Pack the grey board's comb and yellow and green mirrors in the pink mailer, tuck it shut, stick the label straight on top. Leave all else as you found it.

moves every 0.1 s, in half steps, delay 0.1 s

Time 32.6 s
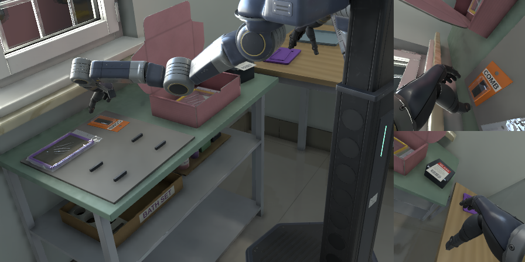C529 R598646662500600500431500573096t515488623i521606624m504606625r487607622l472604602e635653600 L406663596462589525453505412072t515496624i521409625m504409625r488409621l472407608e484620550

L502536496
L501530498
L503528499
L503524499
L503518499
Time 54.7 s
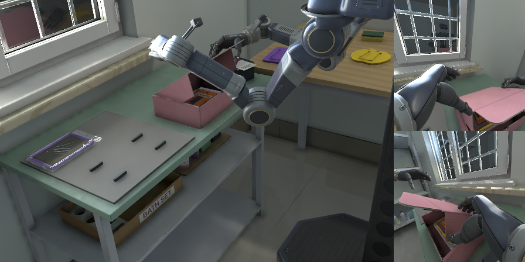C529 R521644645468556424408464513076t515501625i521593626m504593625r487596621l473593608e620645636 L480611584517570569574537444090t515505625i521400626m504400626r487400622l472401605e541642540

R508506488511506491500i500504500m500505500r500502500l499505498 L553470567478490514500
R505504489510504492500t500495500i500505500m500506500r500503500l499507497 L557478570478488514500
R505504489508504491500i500504500m500506500r500502501 L558490571481488514500
R507504490504504491500t500495500i500504500m500506500r499503501l500505498 L560502572481490514500
R506502492501502491500t500496500i500504500m500505500r499502501l500503498 L562510576478490514500
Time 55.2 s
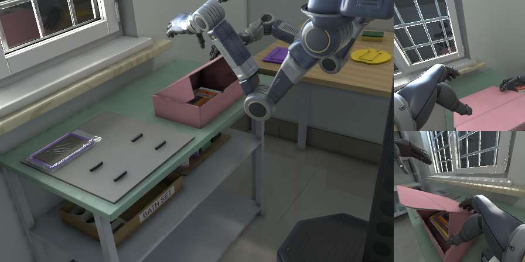C529 R522645644468566432406469515091t515495625i521599626m504603625r488604621l472599605e622647634 L494606602500583555575536445090t515505625i521400626m504400626r487400622l472401605e546641547

R506502492501502491500t500495499i500504499m500505499r499502501l500504498 L566516581478488514500
R506502492500502493500r499499501 L568518582478488514500
R503502492499502494500m500501500 L568522582478488514500
R502502494m500499500r499495502 L564522577478488514500
Rm500497501r499494502 L557520570480488515500
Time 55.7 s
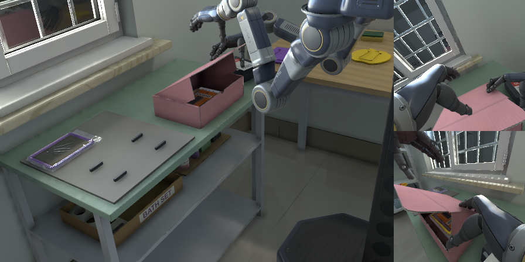C529 R523645643469568433405473517096t515489624i521601626m504608625r488610621l472604603e623648634 L511611624484592536576535445090t515505625i521400626m504400626r487400622l472401605e554640555

Rm500496501r499493502 L547516556481490514500
Rr499493502 L536512543479490513500
Rr499492502 L520506523487492508500
Rr499492502
R502500494499500497500r499492502
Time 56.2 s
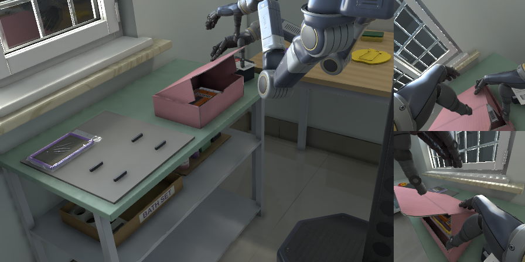C529 R523646643469568433405473517096t515489623i521600626m504605625r487608621l472603603e623648634 L520615636472594519577534447090t515505625i521400626m504400626r487400622l472401605e557636562

Rr499492502
R501500496
Rr500492501
hold
hold
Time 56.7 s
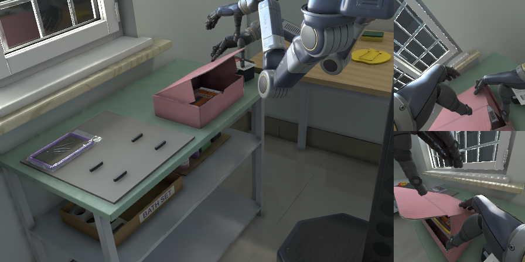C529 R523646643470568434405474517096t515489623i521600626m504604626r487605622l472603603e623648634 L520615636472594520577534447090t515505625i521400626m504400626r487400622l472401605e557636562

L501500496
hold
hold
hold
R499500509500502493500t500499500i500505499m500502500r499497502l500501499 L513518487
R498500521500504486500 L526538479501502503500
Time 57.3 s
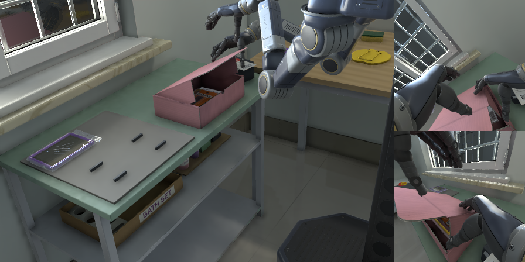C529 R523646643470568434405474517096t515489623i521600626m504604626r488604621l472603603e622647635 L520615635472594520577534447090t515505625i521400626m504400626r487400622l472401605e557637561

R497498529501504484500t500499500i500505499r499499502 L532550474
R494500534501504484500 L532554474
R488498533500504486500r499500500 L530556477502500501500
R477498530502504487500r500503499 L529556479
R453508534505504486500r500504498 L526556479502502501500t499503500
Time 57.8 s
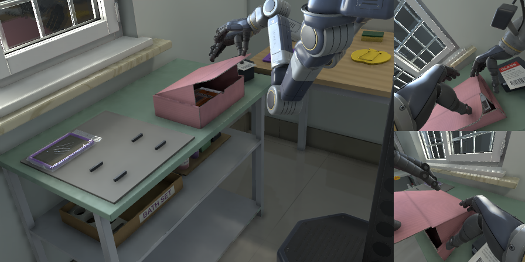C529 R521646652478573435403488520096t515488623i521605625m504606626r487603623l473601604e617641642 L529629629470593521576536446088t515504625i521400626m504400626r487400622l472401605e564648548

R433520539505506486500 L522556481502502504500
R428530536502506487500 L518558483t499503499
R434536530502504487500 L516556487501500503500t500503499
R458540515 L512552489502500504500
R482540502 L510550492504500505500
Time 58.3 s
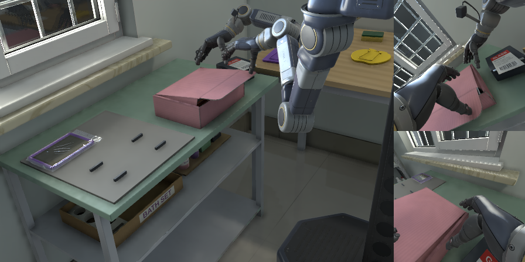C529 R505654661486576437403500522096t515488623i521605625m504606626r487607621l473601604e602627648 L534645626468592522575539446090t515506625i521400626m504400626r487400622l472401605e569654534

R495538497502502501500 L505546496506500506500t500502499
R499532497 L498540499506500509500
R507524493 L493536503508500510500
R512516489 L488536507509500511500
R510506492 L484534509512500515500t501499501
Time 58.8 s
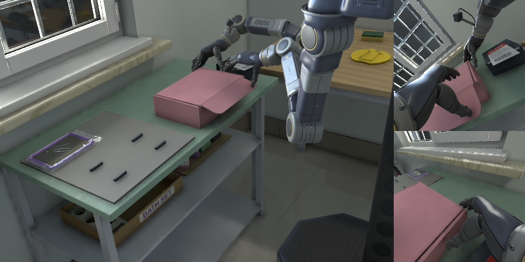C529 R504663660485576437403500523096t515488623i521605625m504606626r487607621l473601604e603630646 L534656626462588528572547449093t514509623i521400626m504400626r487400622l472401605e573656525

L482528509512498518500t501497501
L483524508510498517500
L487522505508500513500t501496502i500498500m500498500r500498500l500498499
Ri500498501 L496520499t502496502
L506520492t502499501i500497499m500496500r500496500l500497499
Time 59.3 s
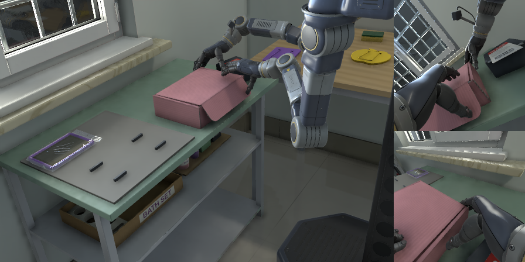C529 R505663660484577438403500524096t515488623i521607624m504606626r487607621l473601604e604630646 L530661628452581535565559453095t514510624i521399626m504400626r487399622l472400604e575656521

L515520486t502502500i500496499m500495500r500495500l500496498
Ri499497501 L516514484t502505499m500495500r500495500
Ri499496501 L513496487498498499500t502510496i500490496m500493497r500493497l500496497
L509480490496498492500t501505498i500496498m500498499r500498499l499498499
L503470495490500486500t500511494i500490494m500491494r500492495l500493495
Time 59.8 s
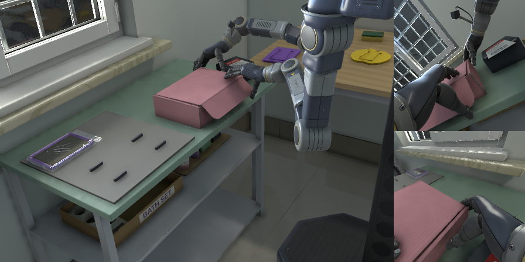C529 R505663660485576437403500523096t515488623i521606624m504606626r487607621l473601604e604631646 L534663625453582533567557453096t516517621i521395624m504392624r487391620l473396602e576657519

L499468497486500481500t499504498i500496498m500499500r500499500l499496498
L498470499488500482500t499508495i500489493m500491495r500491495l500491493
L500476500490500486500t501505496i500491494m500493495r500493495
L501486498494500491500t502503497m500493495l500493495
Lt499501499l500496497
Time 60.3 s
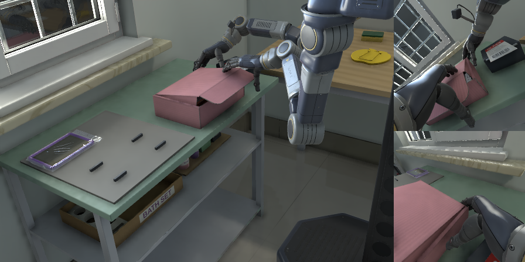C529 R505663660485576437403500523096t515488623i521605624m504606626r487607621l473601604e604631646 L535656625466591524574542447096t516526616i521383617m504382618r487382615l472387595e572656527

Ri501499500 L501498498t498500499
Lt498500500
hold
Ri500496501
hold
Ri500494502
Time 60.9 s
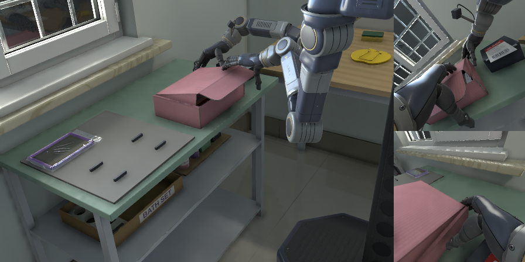C529 R505663660485576437403500523096t515488623i521604624m504606626r487607621l473601604e604631646 L535656625467591524574541447096t515525616i521381616m504381617r487380613l472384593e572656527

Ri500494502
Ri500493502
Ri500492502
hold
Ri500494501
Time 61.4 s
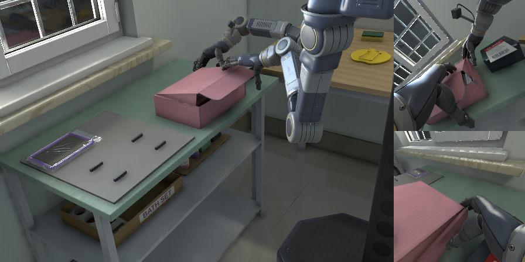C529 R505663660485576437403500523096t515488623i521597626m504606626r487607621l473601604e604631646 L535656625467591524574541447096t515525616i521381616m504381617r487380613l472384593e572656527

R502500497
hold
Ri500496501
hold
Ri499496501
Ri499498501
Ri499499500 Lt500500499
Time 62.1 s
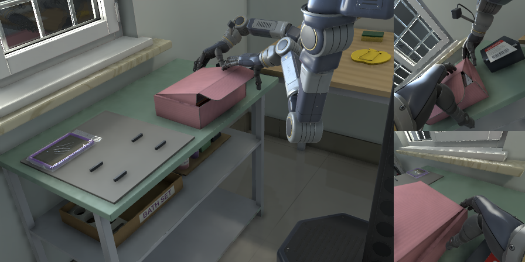C529 R505663660485576437403500523096t515488623i520596627m504606626r487607621l473602604e604631646 L535656625467591524574541447096t515526616i521381616m504381617r487380613l472384593e572656527

Ri500499500
Ri500500499
Ri501503499
Ri501505498 L496486499498502496500t501500500
Ri501507498 L492472502494502494500
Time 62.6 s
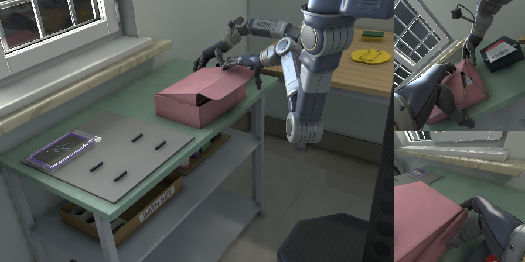C529 R505663660485576437403500523096t515488623i520596627m504606626r487607621l472602604e604631646 L535655625468592523575540446096t515526615i521381616m504381617r487380613l472384593e572655528

Ri501508497 L489466502494502494500
Ri501509497 L488470504496502492500
Ri501509497 L488482504
Ri501508497 L485496504498502499500t500500501
Ri501507497 L484506506
